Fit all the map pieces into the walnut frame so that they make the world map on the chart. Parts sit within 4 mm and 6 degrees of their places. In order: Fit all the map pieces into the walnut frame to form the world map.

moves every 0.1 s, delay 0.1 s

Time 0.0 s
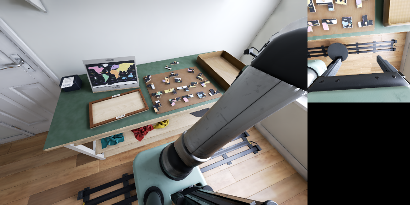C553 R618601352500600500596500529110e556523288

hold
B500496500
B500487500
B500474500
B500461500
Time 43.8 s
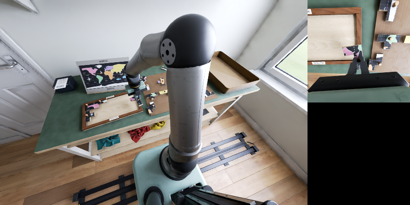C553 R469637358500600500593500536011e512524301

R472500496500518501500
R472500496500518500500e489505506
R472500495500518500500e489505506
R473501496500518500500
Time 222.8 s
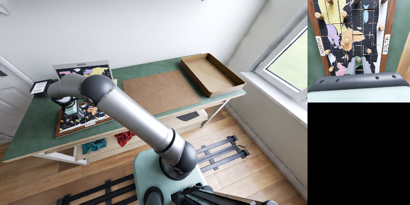C553 R379647335500600500542500409019e458556304

R515464493
R522462490500500500507
R524461489
R524461489500500500507
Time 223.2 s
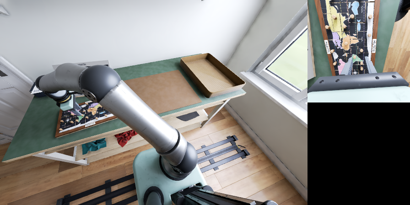C553 R388631331500600500542500409037e467544299

R524462490
R519471492
R508487496
hold
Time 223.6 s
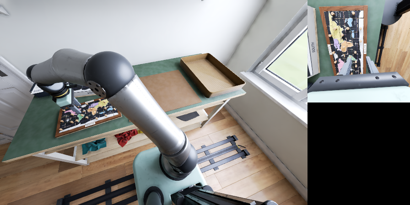C553 R395619328499600500542501409044e476535295

hold
hold
hold
hold
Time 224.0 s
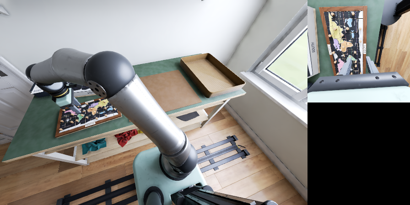C553 R395619328500600500542500409044e476536295

hold
hold
hold
hold
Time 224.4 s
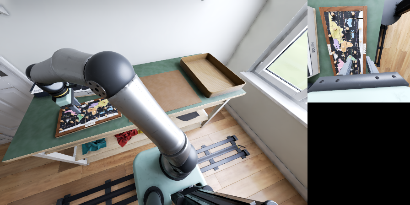C553 R395619328500600500542500409044e476536295

done
